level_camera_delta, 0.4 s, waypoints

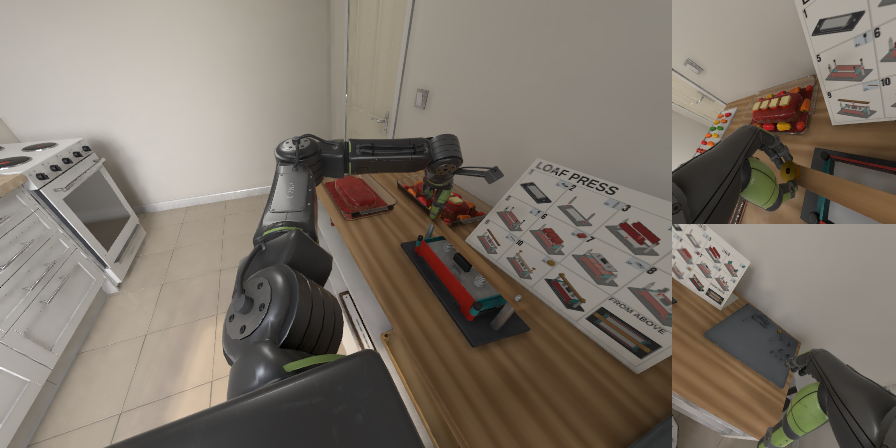R 339 133 -272, 0 100 0, 94 0 33, 96, tips 15 -12 123, 21 106 124, 4 106 125, -12 107 122, -28 104 102. L 285 361 534, -1 100 0, -53 0 -85, 22, tips 14 -27 124, 24 -64 125, 6 -62 125, -10 -42 57, -22 -41 51. Base. Head 71 37. Camera 499, 0 61 80, 100 0 0

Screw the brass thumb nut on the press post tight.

R501500500t500500500i500500500m500500500r500500500l500500500 L502500500499585500486t502483495i499509497m500505498r500500501l500500500 B500500500
